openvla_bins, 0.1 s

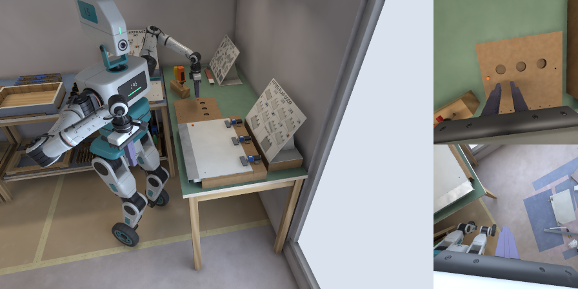R -331 70 1081, -1 77 64, -42 58 -70, 0. L -137 -345 1892, -1 77 63, 22 62 -75, 26. Base. Camera 1028, 1 -77 -64

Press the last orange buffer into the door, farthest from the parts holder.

128 128 128 128 128 128 0 127 123 141 128 128 128 53 128 128 128
